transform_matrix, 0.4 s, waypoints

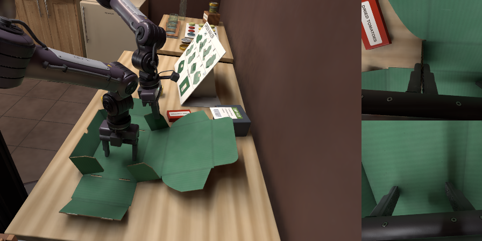R 464 -29 15, 0 0 -100, 100 2 0, 80. L 550 127 83, 22 1 -97, 0 -100 -1, 3. Base. Camera 663 -585 608, -3 80 -60, 99 11 11
right matrix: -0.021 1.000 -0.001 0.464 1.000 0.021 0.000 -0.029 0.000 -0.001 -1.000 0.015; gripper: 0.080
left matrix: 0.974 0.001 0.225 0.550 -0.002 -1.000 0.013 0.127 0.225 -0.013 -0.974 0.083; gripper: 0.003
base: 0.000 0.000 0.000

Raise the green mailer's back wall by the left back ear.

right matrix: -0.003 1.000 0.002 0.463 1.000 0.003 -0.003 -0.031 -0.003 0.002 -1.000 0.004
left matrix: 0.971 -0.040 0.235 0.501 -0.039 -0.999 -0.008 0.124 0.235 -0.001 -0.972 0.054; gripper: 0.000
